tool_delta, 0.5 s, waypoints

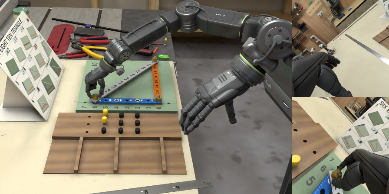R -168 772 1199, 0 100 0, -98 0 -20, 12, tips 13 22 104, 13 54 106, 5 38 53, -8 35 47, -18 35 43. L 137 435 593, 0 100 0, 98 0 18, 81, tips 13 10 103, 18 -89 104, 3 -90 105, -11 -90 102, -24 -88 86. Base. Camera 829, 2 54 84, 100 -3 0

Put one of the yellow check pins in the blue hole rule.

R516494469500500500505t500497500i499506500m500499508r500499505l500499505 L500500500500500500500 B500500500
